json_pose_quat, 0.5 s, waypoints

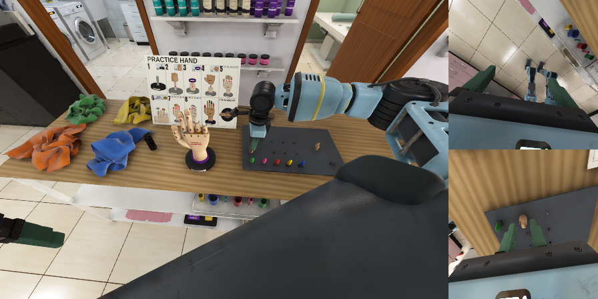R 495 -298 858, -1 0 -100, 88 -48 0, 28. L 327 263 1032, 0 0 -100, 0 -100 0, 110. Base. Head -24 51. Camera 181 -31 1312, 57 -26 -78, -41 -91 0
{"right": {"position": [0.495, -0.298, 0.858], "rotation": [0.001, -0.861, -0.508, 0.002], "gripper": 0.028}, "left": {"position": [0.327, 0.263, 1.032], "rotation": [0.000, 1.000, 0.001, 0.000], "gripper": 0.110}, "base": [0.000, 0.000, 0.000], "head": [-0.421, 0.891]}

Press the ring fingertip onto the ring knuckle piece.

{"right": {"position": [0.494, -0.297, 0.832]}}
